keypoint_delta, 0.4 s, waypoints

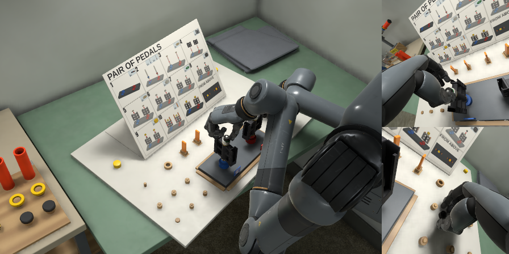R 263 1016 1090, 0 100 0, -64 0 77, 26, tips 17 26 124, 25 68 125, 6 68 124, -13 40 67. L 98 883 856, 0 100 0, 93 0 -37, 26, tips 20 -24 124, 25 -66 124, 6 -66 125, -13 -40 67. Base. Camera 1045, 0 71 71, 100 0 0

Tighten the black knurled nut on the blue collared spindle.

R499500499497500504503500497t500500500i500500500m500500500r500500500 L510500498493499501504499496t495493499i500500500m500499500r500500500 B500500501
